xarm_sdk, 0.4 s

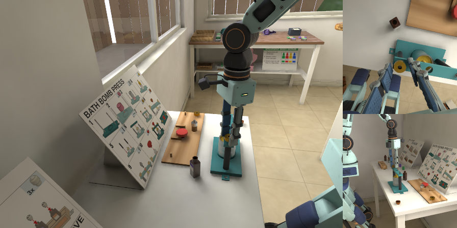R 355 -107 152, 1 0 -100, 45 -89 0, 40. Base. Camera 387 431 533, 22 -83 -50, -97 -23 -5
arm.set_servo_cartesian([354.7, -106.8, 151.8, 179.7, -0.4, 27.0])
arm.set_gripper_position(244)
base.move(0.0, 0.0, 0.0)

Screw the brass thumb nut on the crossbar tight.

arm.set_servo_cartesian([354.6, -107.2, 151.9, 179.7, 0.0, 76.0])
base.move(-0.1, -0.1, 0.0)
